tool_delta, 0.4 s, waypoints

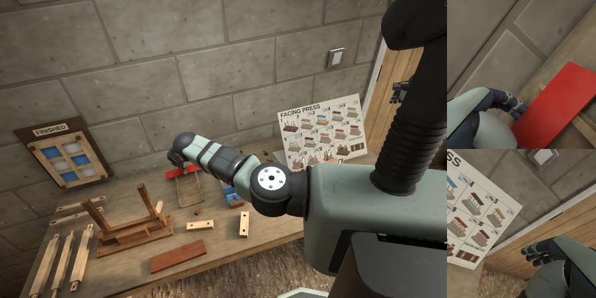R 592 452 744, 0 100 1, 23 -1 97, 81, tips 13 -10 103, 18 89 104, 3 90 105, -11 90 102. L -290 756 844, 1 100 2, 28 1 -96, 52, tips 13 -6 105, 20 -70 105, 5 -71 105, -8 -34 51. Base. Camera 779, -7 61 79, 99 12 0

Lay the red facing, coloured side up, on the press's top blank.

R500500500 L511506450500500500485t501496500i500502500m500502500r500500500
